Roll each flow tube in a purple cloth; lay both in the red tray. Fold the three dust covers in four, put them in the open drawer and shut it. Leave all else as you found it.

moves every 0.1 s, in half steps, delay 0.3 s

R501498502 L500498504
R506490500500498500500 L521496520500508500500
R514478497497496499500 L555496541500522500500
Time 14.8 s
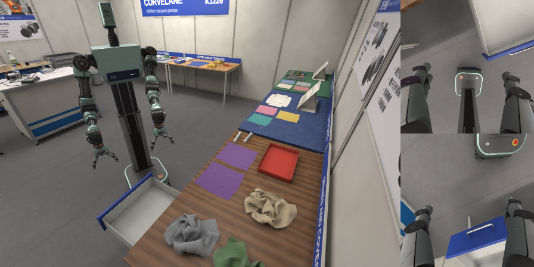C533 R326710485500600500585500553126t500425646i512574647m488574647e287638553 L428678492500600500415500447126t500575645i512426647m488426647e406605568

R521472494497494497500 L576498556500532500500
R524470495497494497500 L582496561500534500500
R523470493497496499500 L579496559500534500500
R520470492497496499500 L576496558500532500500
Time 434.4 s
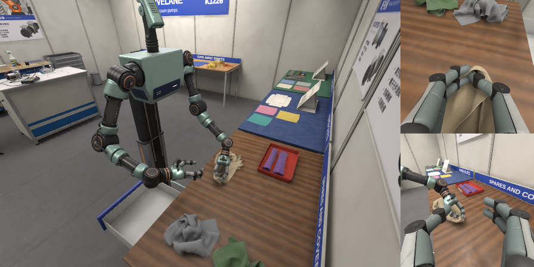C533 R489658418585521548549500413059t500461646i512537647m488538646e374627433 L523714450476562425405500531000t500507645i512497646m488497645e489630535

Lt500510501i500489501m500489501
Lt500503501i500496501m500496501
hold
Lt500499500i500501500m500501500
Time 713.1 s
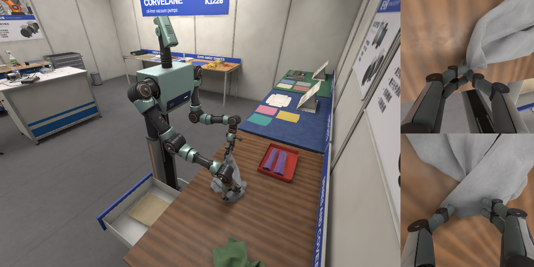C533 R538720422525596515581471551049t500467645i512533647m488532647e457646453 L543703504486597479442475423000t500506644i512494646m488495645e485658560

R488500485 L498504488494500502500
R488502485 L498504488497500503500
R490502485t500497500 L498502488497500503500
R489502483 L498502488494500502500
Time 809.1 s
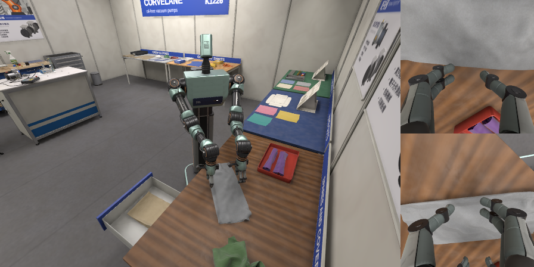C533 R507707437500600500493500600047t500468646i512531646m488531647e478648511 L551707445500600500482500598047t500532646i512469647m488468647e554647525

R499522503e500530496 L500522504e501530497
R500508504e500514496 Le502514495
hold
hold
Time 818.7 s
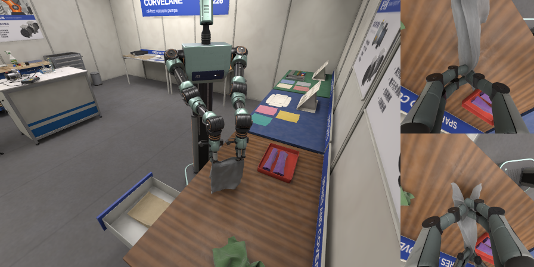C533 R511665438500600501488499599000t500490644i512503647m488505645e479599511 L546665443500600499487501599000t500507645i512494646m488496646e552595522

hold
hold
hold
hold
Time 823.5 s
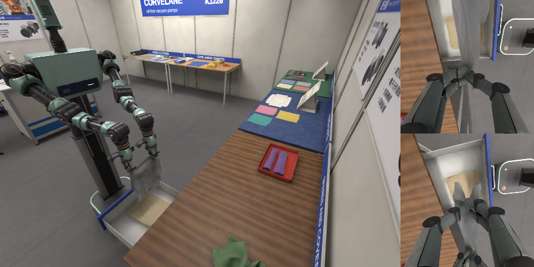C533 R400664422499600501424499566000t500491644i512503647m488505645e328599455 L423665449501600500424501565000t500507645i512494646m488497646e374595513

B497488506
B498493504
hold
hold
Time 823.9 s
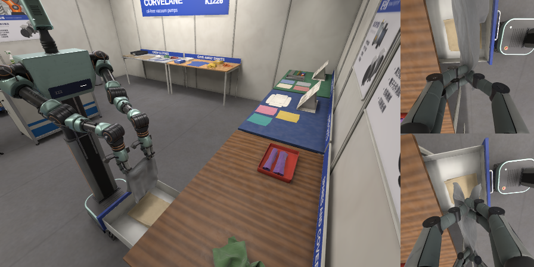C533 R395664420499600501422499563000t500491644i512503647m488505645e322599450 L417665447501600500422501562000t500507645i512494646m488497646e367595509

hold
hold
hold
hold
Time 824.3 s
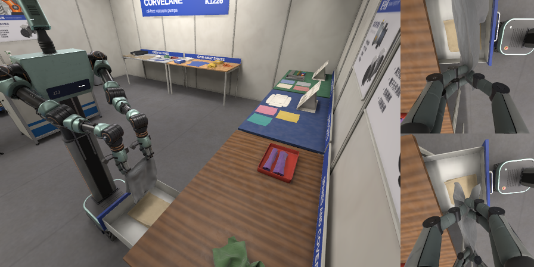C533 R395664419499600501422499563000t500491644i512503647m488505645e321599449 L417665447501600500421501562000t500507645i512494646m488497646e365595508

hold
hold
hold
hold
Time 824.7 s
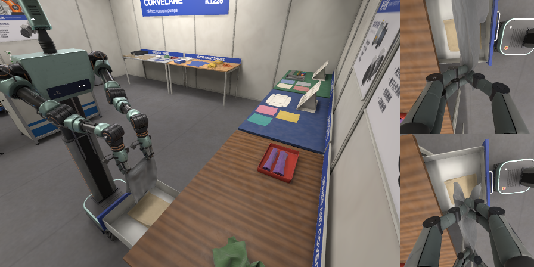C533 R395664419499600501422499563000t500491644i512503647m488505645e321599449 L417665447501600500421501562000t500507645i512494646m488497646e365596509

hold
hold
hold
R496502501 L497502503
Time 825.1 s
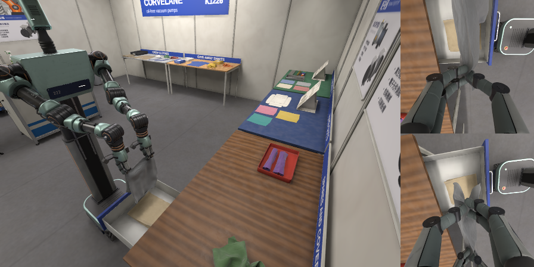C533 R395664419499600501422499563000t500491644i512503647m488505645e321599449 L417665447501600500421501562000t500507645i512494646m488497646e365596509

R496512501e504508494 L497512503e506508498
R496526501e503526497 L498526505e504528499
R496540501e503534497 L495540504e504534499
R496546501e504530494 L497546503e507528497
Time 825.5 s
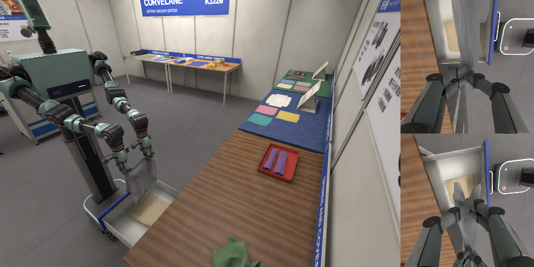C533 R395665419499600501422499562000t500491644i512503647m488505645e321599449 L417665447501600500422501562000t500507645i512494646m488497646e365595508

R496546501e504530494 L497546503e508528499
R496538501e504530494 L497538503e507530497
R496536501e502532495 L495536504e506532498
R497536503e503534497 L495536504e504534499
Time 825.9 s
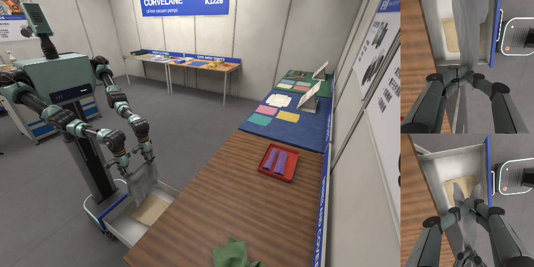C533 R395674419499600501422499562000t500491644i512503647m488505645e321607449 L417674447501600500422501562000t500507645i512494646m488497646e366603508

R497536503e503534497 L497536503e506534498
R496538501e503536497 L497538503e506534498
R496540501e502536495 L498538505e504536499
R496538501e502534495 L498538505e504536499
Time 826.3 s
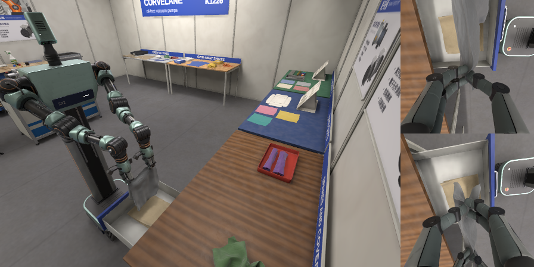C533 R395683419499600501422499563000t500491644i512503647m488505645e321616449 L417683447501600500421501562000t500507645i512494646m488497646e366612508

R494534502e503536497 L495534504e504536499
R496524501e501536497 L495524504e502538499
R497512503e503520497 L497512503e502520499
L497502503
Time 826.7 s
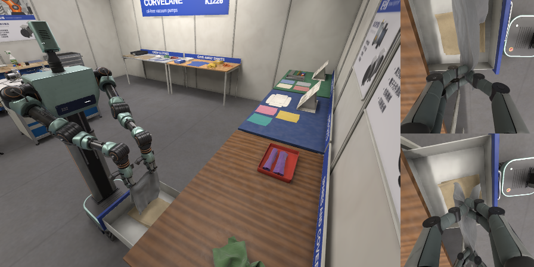C533 R395693419499600501422499563000t500491644i512503647m488505645e321625449 L417693447501600500421501562000t500507645i512494646m488497646e366621508

hold
hold
hold
hold
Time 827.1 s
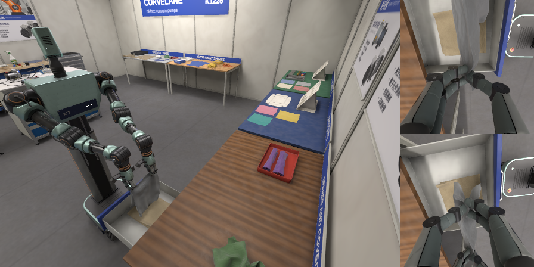C533 R395696419499600501422499563000t500491644i512503647m488505645e321631449 L417697447501600500421501562000t500507645i512494646m488497646e365628508

hold
hold
R508498493496500491500 L506498498491498493500
R519500484492500480500 L516498492484496487500
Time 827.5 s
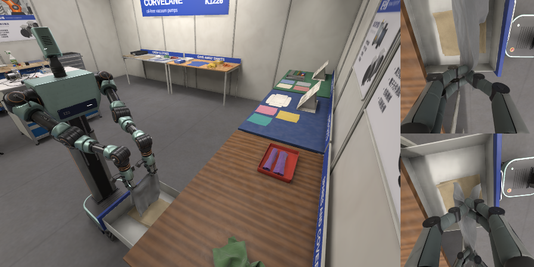C533 R395696420499600501422499562000t500491644i512503647m488505645e321631449 L417697447501600500421501562000t500507645i512494646m488497646e365627508

R522502481491500476500 L519500488482494486500
R524500480491500476500 L523500487479494485500
R524500480491498476500 L521500488481494484500
R524502480491498476500 L521500488482494486500
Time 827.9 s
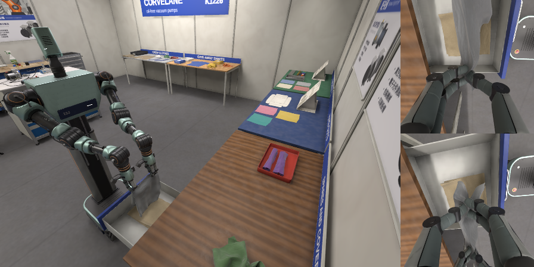C533 R398697418506600498422506563000t500491644i512503647m488505645e320633450 L419697446506600494421508561000t500507645i512494646m488497646e363631510

R525502482491500476500 L520500486482494486500
R525502482491500476500 L521502488481494484500
R523502482491500476500 L520500486479494485500
R523500482489500478500 L519500488482496486500
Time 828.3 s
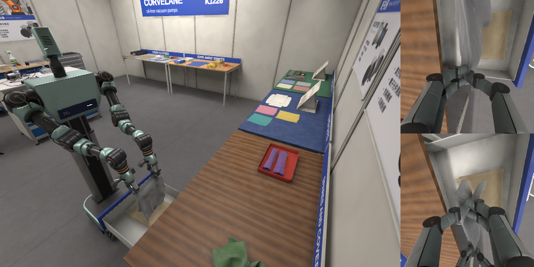C533 R404697413524597492424524561000t500492644i512503647m488505645e317638451 L424697442517597480420525554000t500507645i512494646m488497646e360637513

R513500489492500486500 L512500493488498492500
R501498497
hold
hold
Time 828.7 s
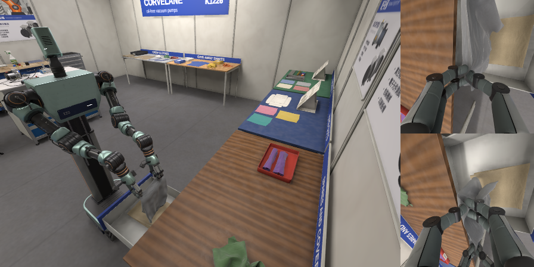C533 R410698408541590485430541558000t500492644i512503647m488505646e314641451 L430698438529590468422542546000t500507645i512494646m488497646e358642515

hold
R499496503 L497496503
Re505504496 Le501508497
Re503516497 Le501518497
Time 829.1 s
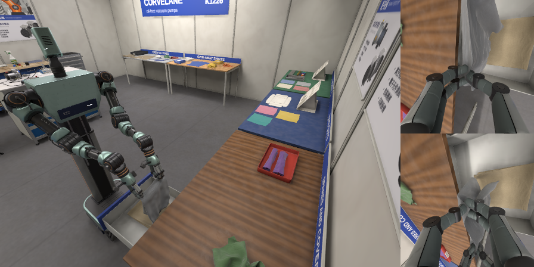C533 R411698408542589484431543558000t500492644i512503647m488505646e314641452 L430698438529589466422543545000t500507645i512494646m488497646e358642516

R496498501e504522499 Le500522496
Re503518497 L498496501e502518495
R496498501 L498498501e503512497
hold
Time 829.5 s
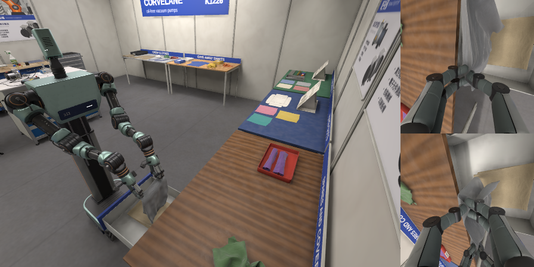C533 R411698408542589484431543558000t500492644i512503647m488505646e314644452 L430698438530589466422543545000t500507645i512494646m488497646e357644516

hold
hold
R498498501
hold
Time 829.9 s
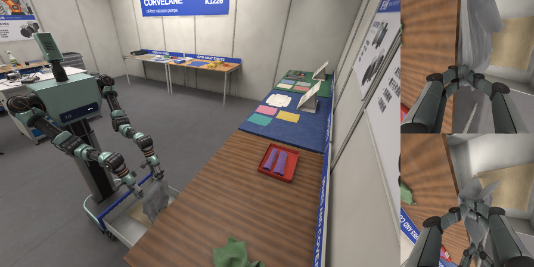C533 R411698408542589484431543558000t500492644i512503647m488505646e314648452 L430698438529589466422543545000t500507645i512494646m488497646e357648515

hold
hold
hold
hold
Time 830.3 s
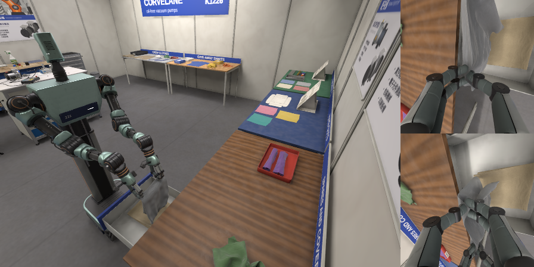C533 R411698408542589484431543558000t500492644i512503647m488505646e314647452 L430698438529589466422543545000t500507645i512494646m488497646e357648515

hold
hold
hold
hold
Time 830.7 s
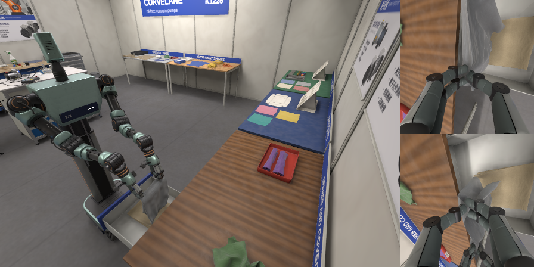C533 R411698408542589484431543558000t500492644i512503647m488505646e314647452 L430698438529589466422543545000t500507645i512494646m488497646e357648515

hold
hold
hold
hold
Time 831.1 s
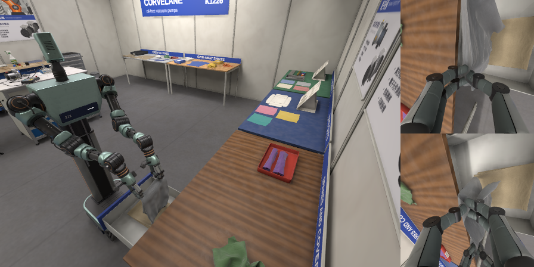C533 R411698408542589484431543558000t500492644i512503647m488505646e314647452 L430698438529589466422543545000t500507645i512494646m488497646e357648515

hold
hold
hold
hold
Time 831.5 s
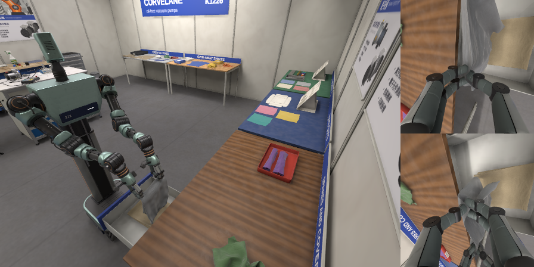C533 R411698408542589484431543558000t500492644i512503647m488505646e314647452 L430698438529589466422543545000t500507645i512494646m488497646e357648515

hold
hold
hold
hold
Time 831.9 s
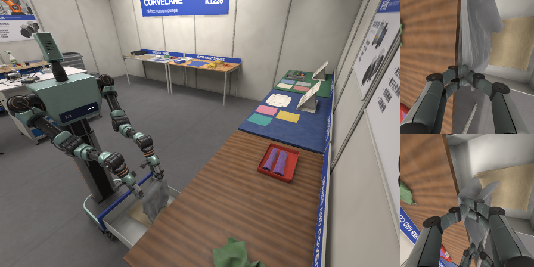C533 R411698408542589484431543558000t500492644i512503647m488505646e314647452 L430698438529589466422543545000t500507645i512494646m488497646e357648515

hold
hold
R512500491499502492500 L512498493492498495500
R527502481496502484500 L528500483485496489500
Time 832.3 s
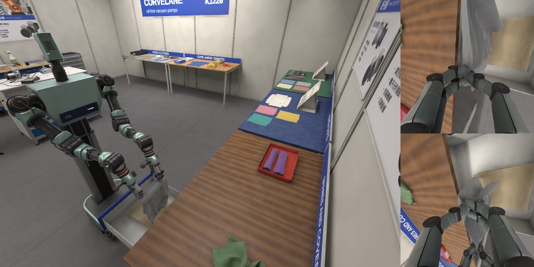C533 R411698408542589484431543558000t500492644i512503647m488505646e314647452 L430698438529589466422543545000t500507645i512494646m488497646e357648515

R534502476495504481500 L534502478482496488500
R534500476495504481500 L534502478481496490500
R532502477493504481500 L535502480481496490500
R534502476492504480500 L535502480480496488500
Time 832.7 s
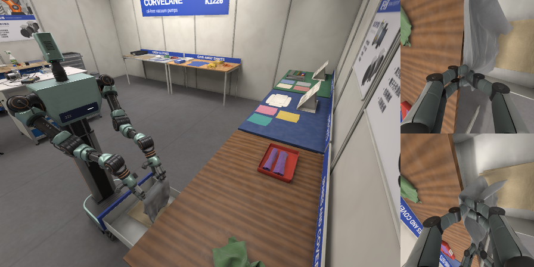C533 R415699405549585482435549558000t500492644i512503647m488506646e315646451 L435698435535585460423550540000t500507645i512494646m488497646e358648516

R534502478494502479500 L534502478480496488500
R531500479495502481500 L531502479482496488500
R516500487496502489500 L517500489
L502498499497500497500
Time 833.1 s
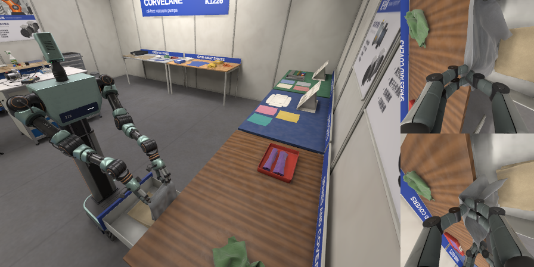C533 R425700399561575476446562557000t500492644i512503647m488506646e317641446 L444700429543575449427562529000t500507645i512494646m488497646e364644516

hold
hold
hold
hold
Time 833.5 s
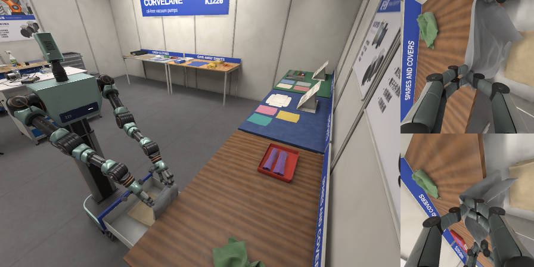C533 R428700396565572474449566556000t500492644i512503647m488506646e319637444 L447700427546571446429566525000t500507645i512494646m488497646e366642515

hold
R494494502
hold
L497496503
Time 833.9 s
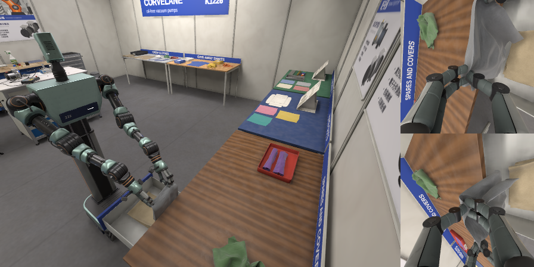C533 R428700397565572474449566556000t500492644i512503647m488506646e319637444 L447700427546570446429566525000t500507645i512494646m488497646e366642515

hold
hold
hold
L497494503
Re501504497 Le504502499
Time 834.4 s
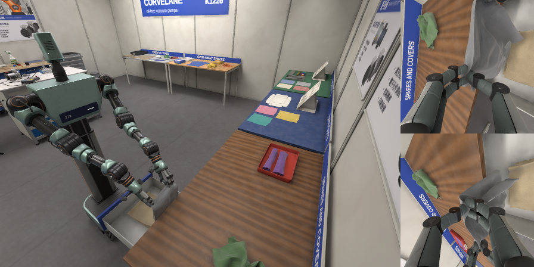C533 R427700397565572474449566556000t500492644i512503647m488506646e319638444 L447700427546571446429566525000t500507645i512494646m488497646e366642515

Re498514501 Le502510499
Re499522503 Le500518500
R496494501e499526503 Le500522500
Re499528503 Le500524500
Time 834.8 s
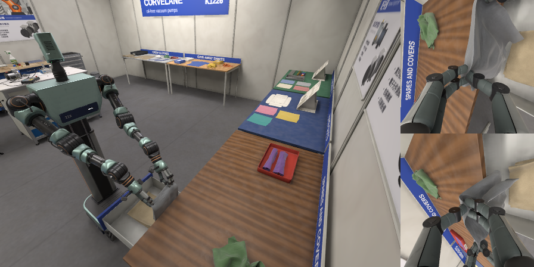C533 R427700397565572474449566556000t500492644i512503647m488506646e319638444 L447699427546570446429566525000t500507645i512494646m488497646e365642515

Re499532503 Le499528498
Re501536502 Le499532498
Re501536502 Le501534497
Re503536501 Le501534497
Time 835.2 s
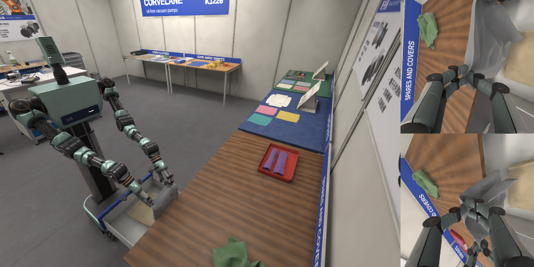C533 R427700397565572474449566556000t500492644i512503647m488506646e318645446 L447700427546571446429566526000t500507645i512494646m488497646e364648516

Re504536500 Le503534497
Re504534499 Le503534497
Re504534499 Le505532496
Re506532498 Le504530494
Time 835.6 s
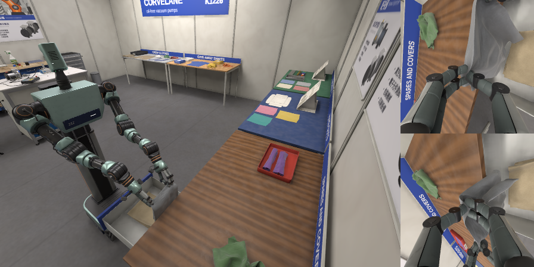C533 R427700397565572474449566556000t500492644i512503647m488506646e317655447 L447700427546570446429566525000t500507645i512494646m488497646e363657515

Re506530498 Le506530493
Re507530497 Le506530493
Re507530495 Le507528495
Re507528495 Le509526495
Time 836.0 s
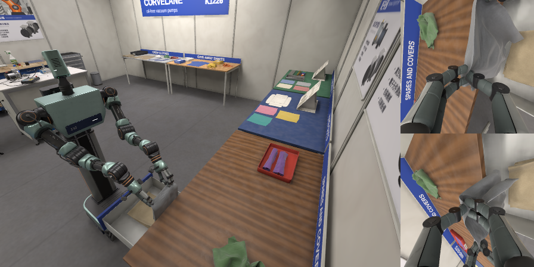C533 R427700397565572474449566556000t500492644i512503647m488506646e318663447 L447700427546571446429566525000t500507645i512494646m488497646e363665515

Re507528495 Le509528495
Re507526495 Le509526495
Re507520495 Le509520495
Re505516496 Le507514497
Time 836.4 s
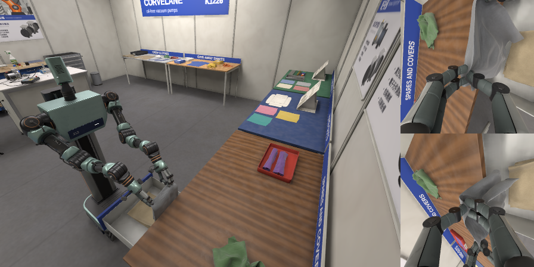C533 R427699397565572474449566556000t500492644i512503647m488506646e319671447 L447700427546571446429566526000t500507645i512494646m488497646e363673513

Re505512496 L499498503e507510497
R499500503 Le506508498
hold
hold
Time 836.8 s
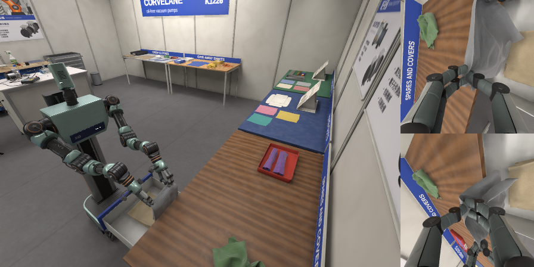C533 R427699397565572474449566556000t500492644i512503647m488506646e320676447 L447699427546570446429566525000t500507645i512494646m488497646e364678512

R496498501
hold
hold
hold
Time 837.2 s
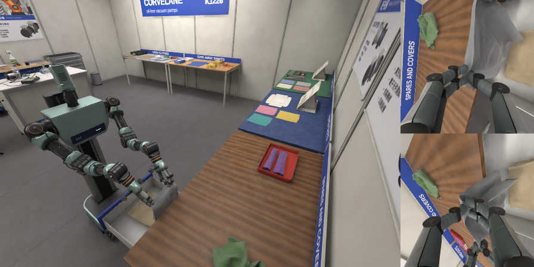C533 R427700397565572474449566556000t500492644i512503647m488506646e320677447 L447699427546570446429566525000t500507645i512494646m488497646e364680512

hold
R496512501 L496512501498500501500
R496526501 L494526502
R494532502499500498500 L493534505
R493528505 L493530505501500502500
R485520510504498505500 L485520510505502507500
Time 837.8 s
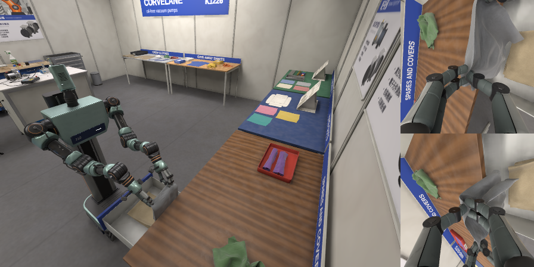C533 R427701397565572474449566556000t500492644i512503647m488506646e320678447 L447701427546570446429566525000t500507645i512494646m488497646e364680512

R476512516509498512500 L477512518507504512500
R472508517510498515500 L471508520510506513500
R473508519510496515500 L471508520510506515500
R473508519510496513500 L473508519510504515500
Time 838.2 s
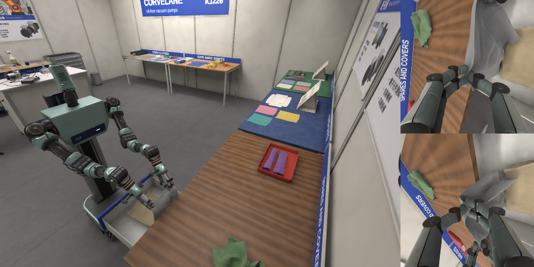C533 R426707398564573475448564556000t500492644i512503647m488506646e318681448 L445707428544572447427564526000t500507645i512494646m488497646e363682513

R471510520510496513500 L475508518510504513500
R474512516510496513500 L474510516509504512500
R477512513509498512500 L476512516507504512500
R480512514506498510500 L478512515506504510500
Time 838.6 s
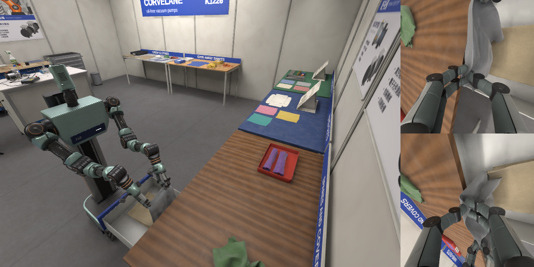C533 R420710402556581483440554559000t500492644i512503647m488506646e318681448 L439710432533580451422553534000t500507645i512494646m488497646e363683514

R480512514506498510500 L480514514506504510500
R480512514508496510500 L480514514506504510500
R479512512507496508500 L482512514507502508500
R486508508 L487506510504502505500
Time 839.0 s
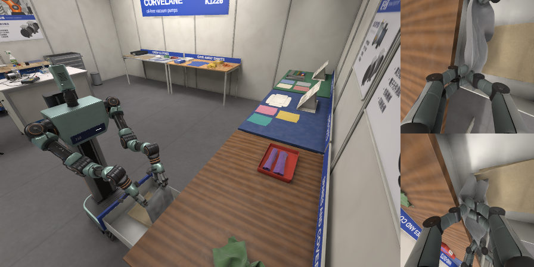C533 R415713405549587489435545561000t500492644i512503647m488506646e318682448 L434713435525586455419544539000t500507645i512494646m488497646e363684514

R493502505501500502500
R499498503
hold
hold
